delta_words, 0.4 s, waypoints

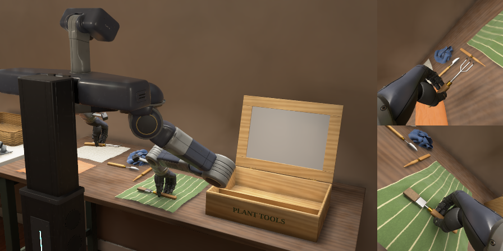R -103 700 1545, -6 100 2, 32 0 95, 12, tips 15 32 125, 22 59 126, 4 58 125, -13 55 122, -28 55 109. L -395 535 1705, -12 99 7, -46 0 -89, 12, tips 15 -33 125, 21 -60 126, 4 -58 125, -13 -54 122, -28 -56 109. Base. Camera 1538, 1 25 97, 100 -2 0

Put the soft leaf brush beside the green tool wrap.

R down 1 tipaway 0 close 1t500499500i500501500m500501500r500500500l500501500 L right 0 tipaway 0 close 11t500482494i499510497m500507497r500501500l500500500 B500500500
